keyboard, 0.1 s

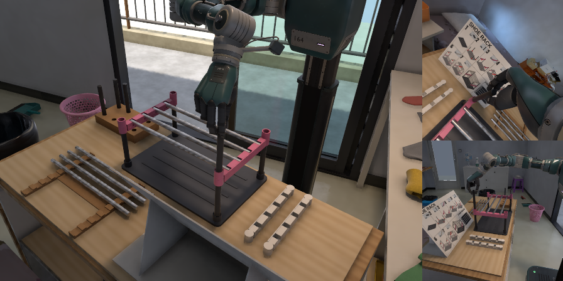R 29 439 671, 0 100 0, -37 0 -93, 9, tips 15 34 125, 24 59 126, 6 58 126, -10 40 63, -22 39 57. Base. Camera 1536, 1 58 82, 100 -2 0

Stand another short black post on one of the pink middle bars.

> f1 s1 x9
